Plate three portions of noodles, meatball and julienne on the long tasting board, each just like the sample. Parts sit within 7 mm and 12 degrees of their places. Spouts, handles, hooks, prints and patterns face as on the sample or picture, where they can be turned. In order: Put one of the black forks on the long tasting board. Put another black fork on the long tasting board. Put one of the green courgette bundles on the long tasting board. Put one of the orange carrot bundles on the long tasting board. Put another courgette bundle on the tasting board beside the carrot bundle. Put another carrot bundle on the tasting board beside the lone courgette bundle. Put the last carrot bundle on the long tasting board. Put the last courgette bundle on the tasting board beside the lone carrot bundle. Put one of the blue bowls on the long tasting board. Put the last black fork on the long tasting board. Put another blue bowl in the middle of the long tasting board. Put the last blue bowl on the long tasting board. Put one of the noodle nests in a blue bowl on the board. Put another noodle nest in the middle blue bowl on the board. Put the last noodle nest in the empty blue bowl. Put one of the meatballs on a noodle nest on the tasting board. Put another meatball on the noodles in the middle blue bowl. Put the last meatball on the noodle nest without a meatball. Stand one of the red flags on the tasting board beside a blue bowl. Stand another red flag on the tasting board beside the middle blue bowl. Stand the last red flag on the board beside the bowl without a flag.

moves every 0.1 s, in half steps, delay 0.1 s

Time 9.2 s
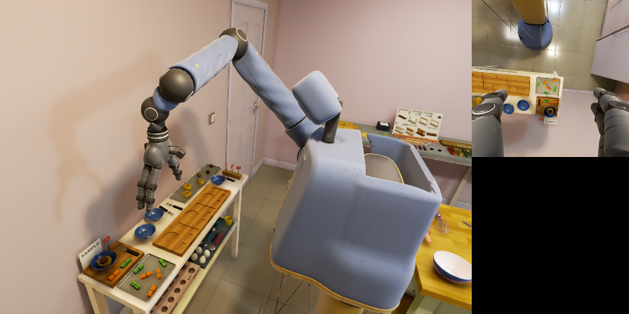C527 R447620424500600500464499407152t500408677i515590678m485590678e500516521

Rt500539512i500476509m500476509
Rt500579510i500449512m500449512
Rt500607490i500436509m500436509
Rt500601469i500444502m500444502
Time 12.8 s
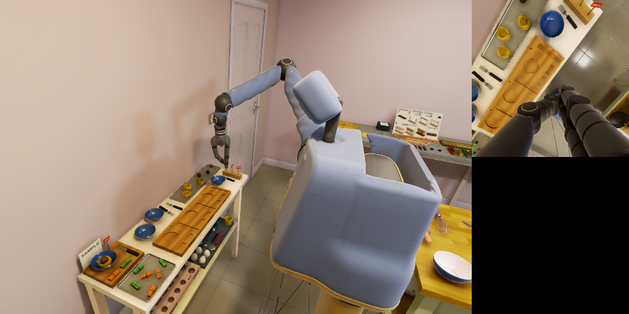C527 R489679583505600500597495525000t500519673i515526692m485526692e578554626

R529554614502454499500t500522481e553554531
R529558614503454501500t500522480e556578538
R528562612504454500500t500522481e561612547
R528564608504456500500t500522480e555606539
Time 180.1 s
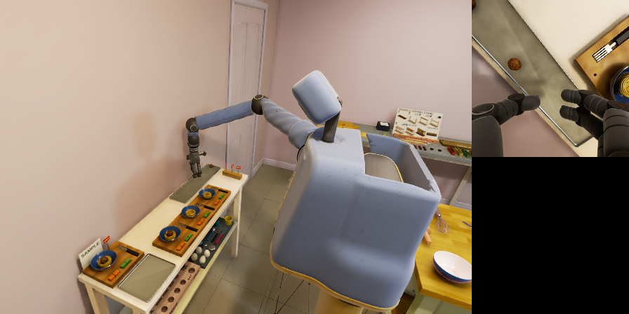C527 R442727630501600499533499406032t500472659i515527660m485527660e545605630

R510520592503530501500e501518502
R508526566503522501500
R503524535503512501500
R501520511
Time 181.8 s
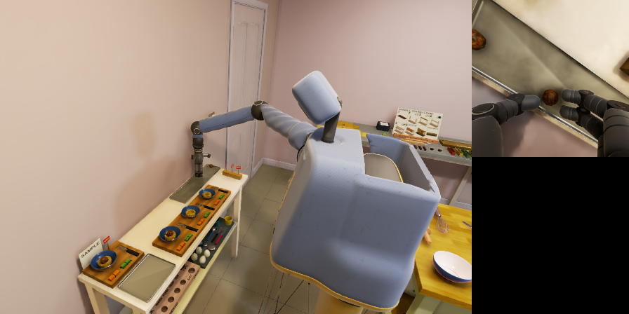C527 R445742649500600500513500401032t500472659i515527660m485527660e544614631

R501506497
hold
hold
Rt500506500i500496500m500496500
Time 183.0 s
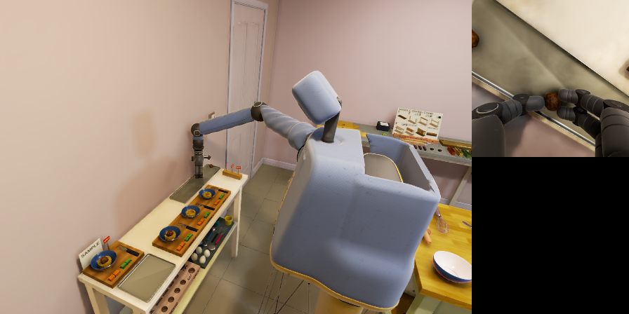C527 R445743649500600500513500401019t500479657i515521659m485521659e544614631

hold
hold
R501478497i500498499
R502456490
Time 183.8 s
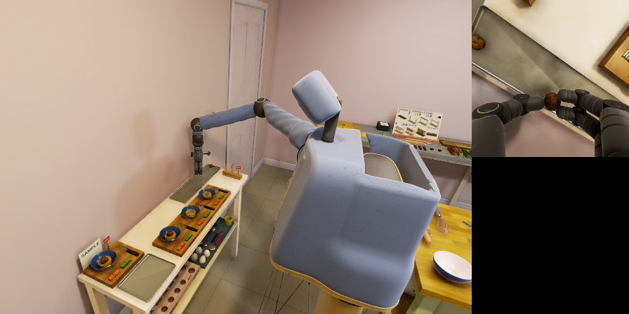C527 R445729637499600500512500401018t500480658i515521659m485521659e548606632

R505472373m500498500
R504480371t500503499
R503488369i500498499e474488489
R503492369i500497499e461474482
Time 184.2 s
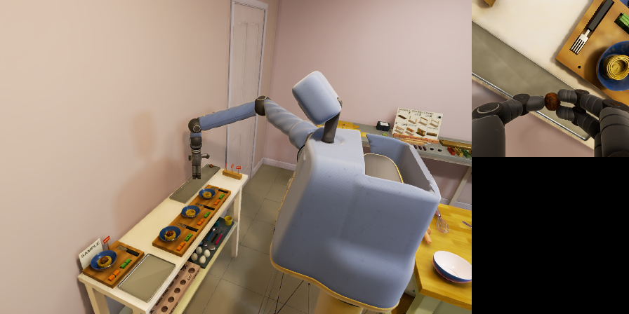C527 R446725610499600501512501401018t500480658i515520660m485520660e546604631

R505492368e457476480
R505496368e455494479
R506498370m500497499e451504476
R504498371
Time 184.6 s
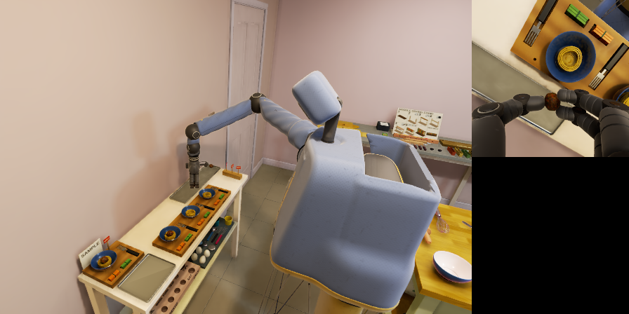C527 R446724583500600501512501401017t500480658i515520660m485520660e537601627

R504500371
R504500371
R505502373499500498500e435508462
R504504380e436504461
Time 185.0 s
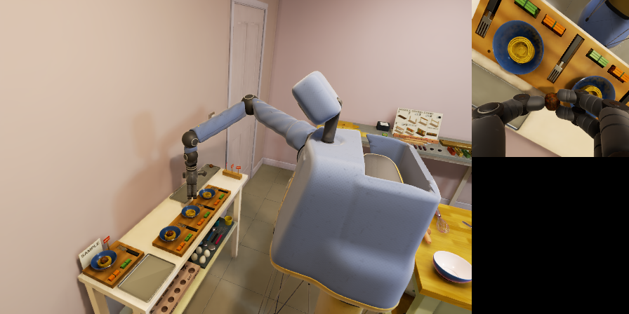C527 R447725556500600501512501401017t500480658i515520659m485520660e524602620

R502504397
R503510421
R503514455
R504518482
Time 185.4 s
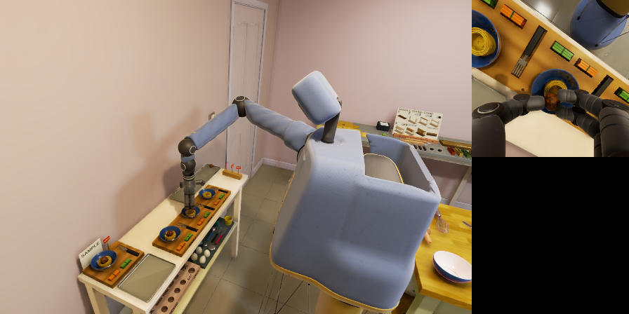C527 R447728539500600501512501401017t500480658i515520659m485520660e514604613

R503512496
R501504497
R501500497
hold
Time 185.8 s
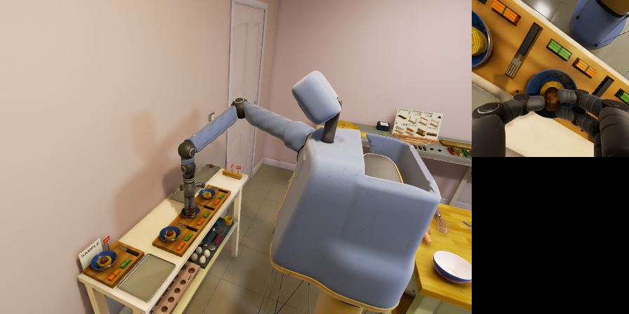C527 R447730539500600500512500401017t500480658i515520659m485520660e513606613

hold
hold
R503506501
R504514503
R505516502
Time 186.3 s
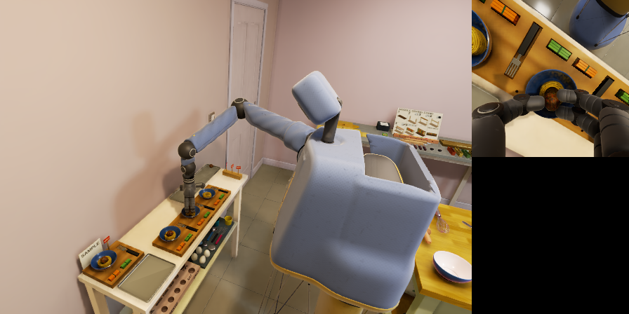C527 R447731539500600500512500401017t500480658i515519659m485520660e514607613

R504512498
R501510497
R501508497m500498499
R501504497t500501500i500499500m500499500
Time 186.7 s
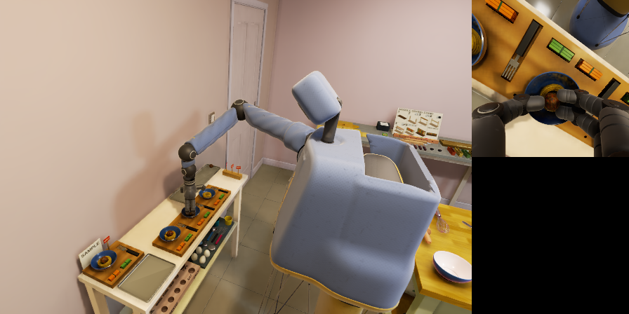C527 R447734540501600500512500401017t500480658i515519659m485520660e514609613

Rt500499500i500501500m500501500
Rt500498500i500502500m500502500
Rt500496500i500504500m500504500
hold
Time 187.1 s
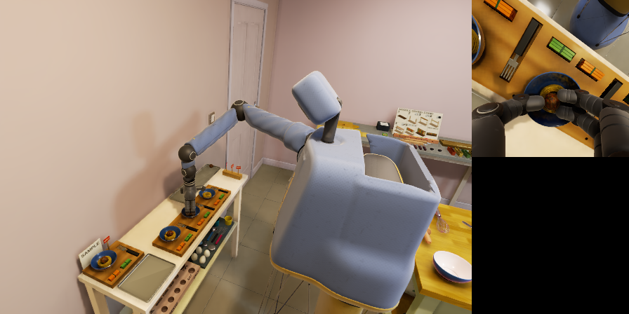C527 R447735539500600500512500401020t500479658i515521660m485521660e514609613

Ri500502500m500502500
Rt500498500
hold
hold
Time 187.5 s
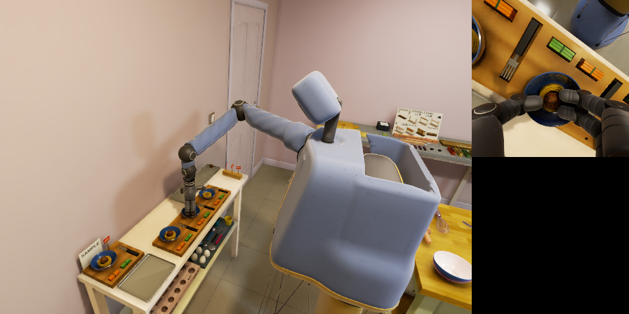C527 R447735539500600500512500401026t500475658i515523660m485524660e514609613

hold
R503480501
R503462510e514476509
R507456546e539470527
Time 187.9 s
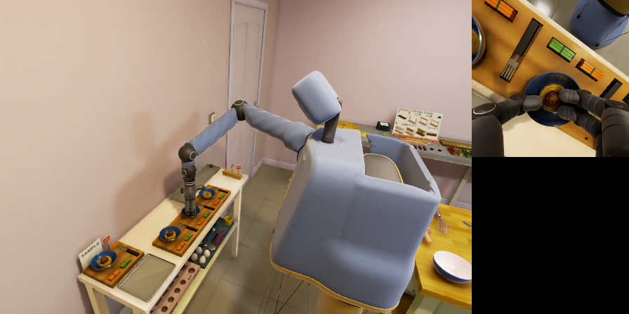C527 R447732540500600500512500401026t500475659i515523660m485524660e515606614

R511464585t500497500i500504500m500503500e563478541
R513474613e579488551
R514482624m500503500e579494546
R513488627e581496545
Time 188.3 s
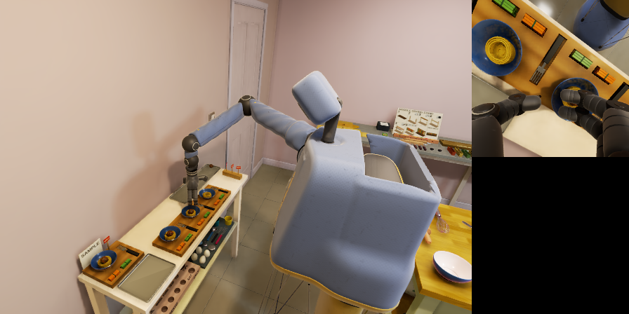C527 R450726559500600500512500401031t500472658i515527660m485526660e530602623

R513492627e574498537
R513492627e570500533
R515494626e565500529
R513494627e558500524
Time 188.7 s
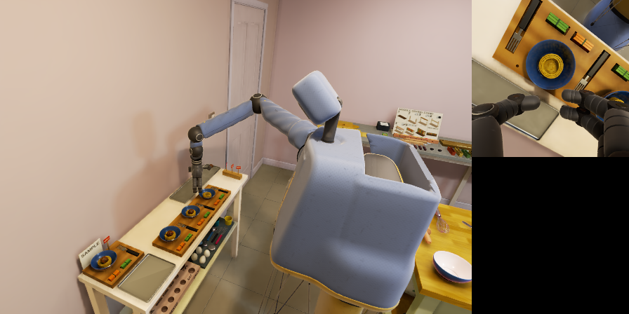C527 R453725587500600499513499401033t500472658i515527660m485527660e546601631

R513496627e554502521
R514496628e548502518
R514496628e536504512
R515498626e531508511
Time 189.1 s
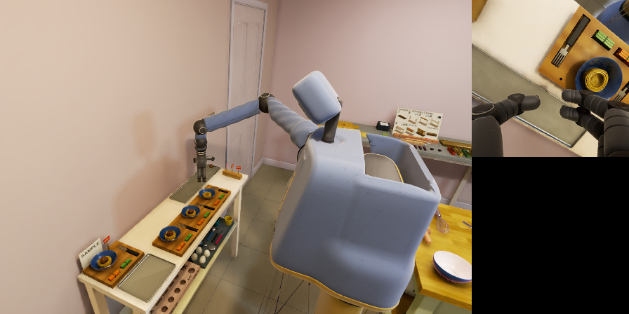C527 R456725615500600499513499401033t500472658i515527660m485527660e556601634

R515498626e524504507
R513498627e516504505
R513500627e508506502
R513502627
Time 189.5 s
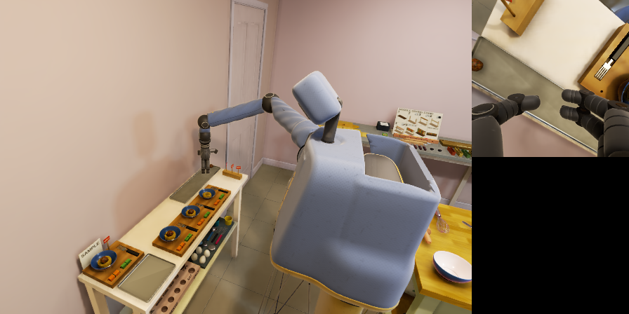C527 R459725643500600499513499401033t500472658i515527660m485527660e561602636

R513504627
R514510624
R515514617e468516492
R512522595
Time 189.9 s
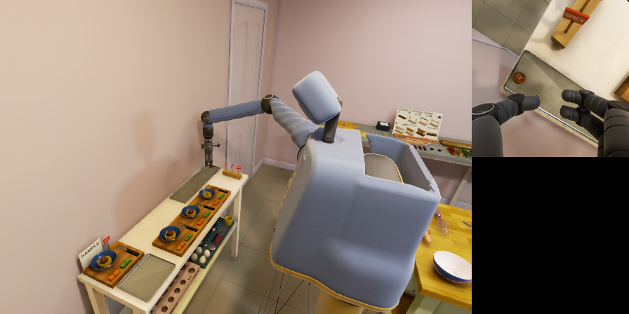C527 R462727671501600499512499401033t500472658i515527660m485527660e557605635

R506524571
R505526538
R502522512
R501514497
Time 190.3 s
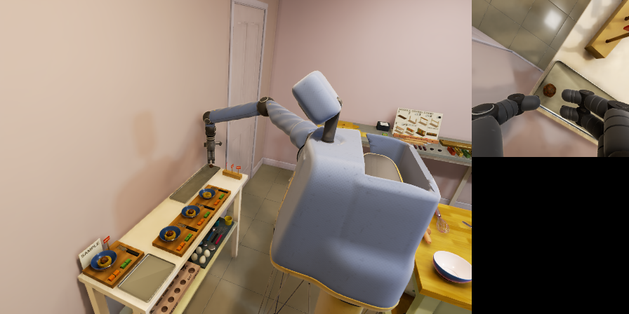C527 R464733684501600499512499401033t500472658i515527660m485527660e553608634

R502506495501500502500
R500500496
R500498496
hold
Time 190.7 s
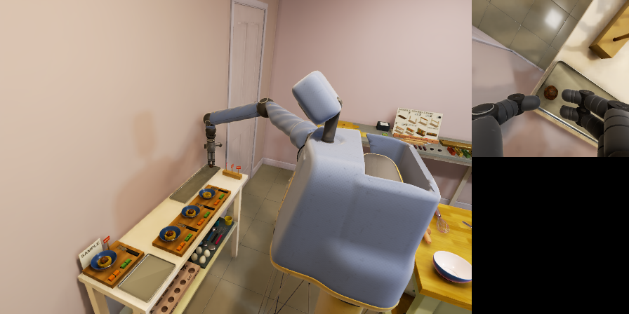C527 R463735684500600500512500401033t500472658i515527660m485527660e553609634

hold
hold
R505508497
R507520496
R504526495
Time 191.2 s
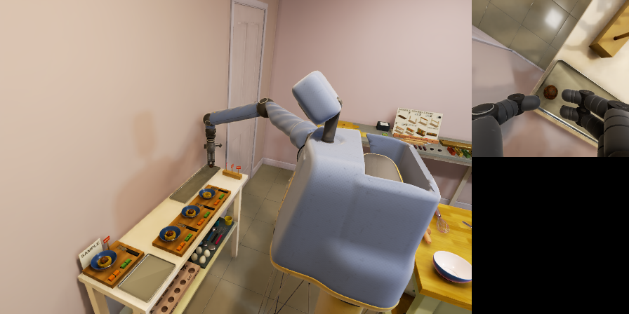C527 R464737684500600500512500401033t500472658i515527660m485527660e553610634

R501522497
R503520496
R503514496
R503506496
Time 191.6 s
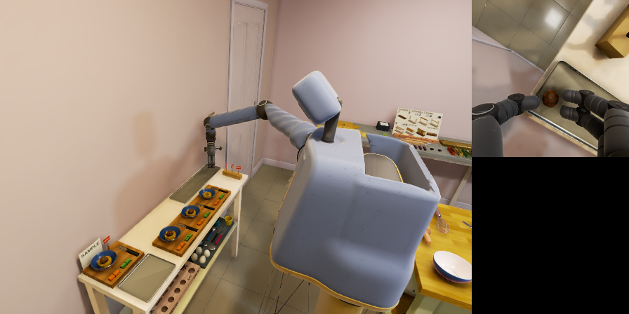C527 R464743684500600500512500401033t500472658i515527660m485527660e552613634

hold
hold
Rt500506500i500496500m500496500
Rt500512500i500488500m500488500
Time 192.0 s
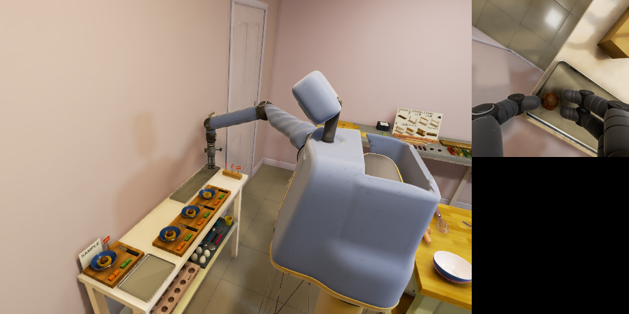C527 R464743684500600500512500401033t500472658i515527660m485527660e553613634

Rm500488500
Rt500499500i500500499m500500499
Rt500499498i500501498m500502498
Rt500500497
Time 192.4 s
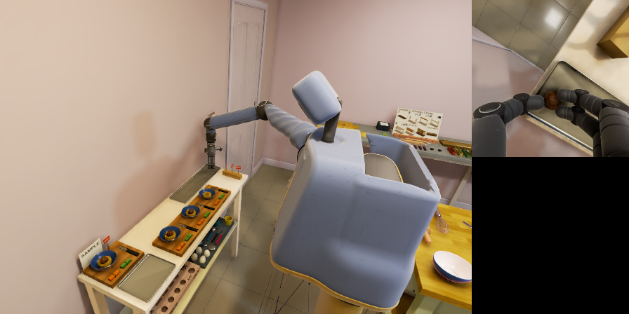C527 R464743684500600500512500401020t500478659i515521660m485520660e552613634

Rt500502499i500499500m500499500
hold
Ri500498500
Rt500502500
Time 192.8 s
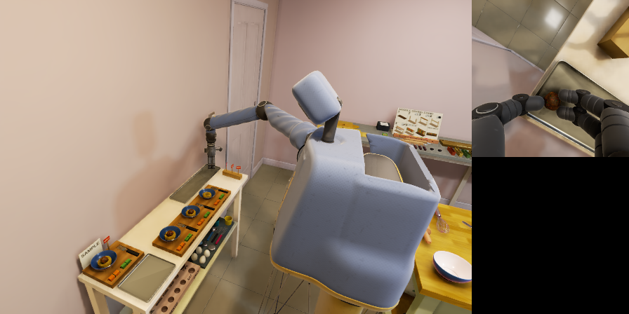C527 R464743684500600500512500401020t500479658i515522660m485521660e553613634

hold
R501492497m500498499
R500476496i500498499
R502456490
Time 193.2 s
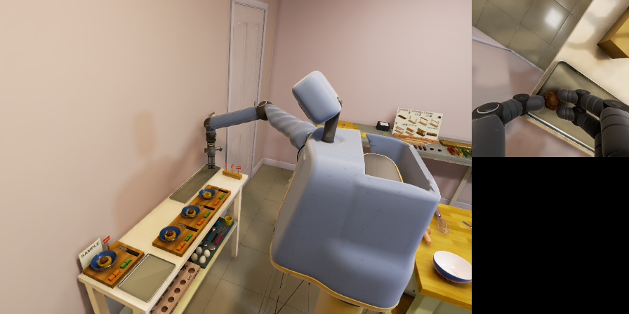C527 R464743684500600500512500401019t500479658i515521660m485521660e553613634

R504434464
R504424435e526460506
R505434402t500502499
R504452380
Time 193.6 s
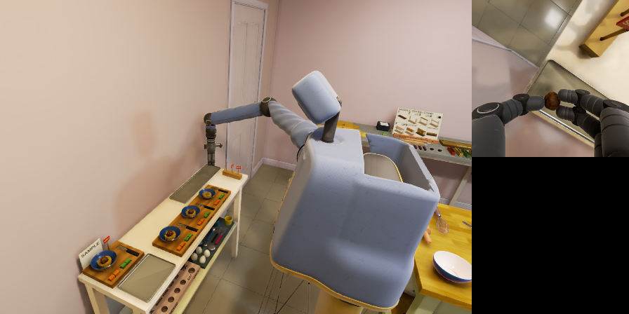C527 R464730675499600500512500401019t500479658i515521659m485520659e561604636

R506472370i500497499
R502482368t500503498e513492502
R503490365t500503499m500498500
R505494364
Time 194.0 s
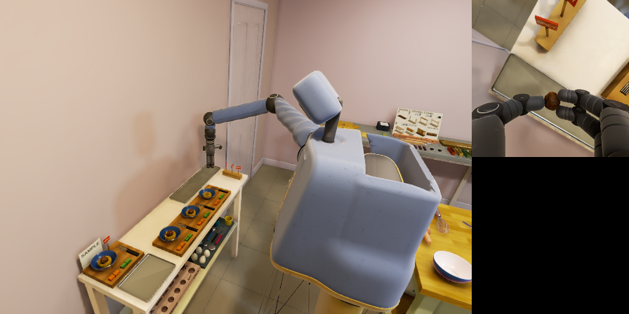C527 R464725648499600501512501401018t500480658i515521659m485520659e567602637

R506498363
R505498364m500498499e479502495
R505498364i500497499e471498493
R505500364e466502491
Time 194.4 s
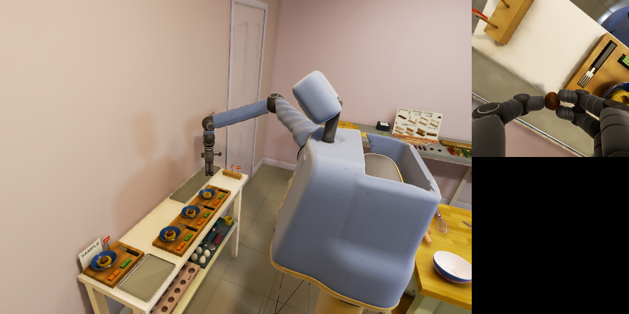C527 R465724620500600501512501401018t500480658i515521659m485520660e564601637

R504504367e460506489
R504504371
R503506392
R504510414
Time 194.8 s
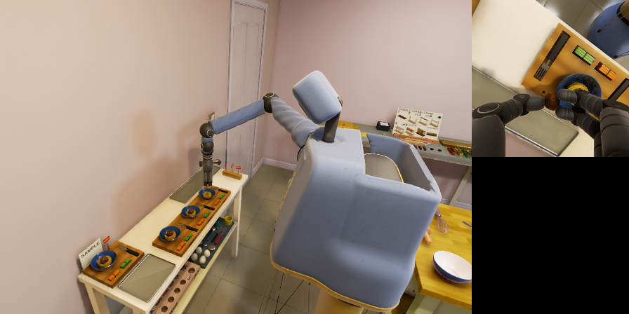C527 R466725593500600501512501401017t500480658i515521659m485520659e556602634

R504516448
R501518477t500502499i500498500m500499500
R501512493
R503506496
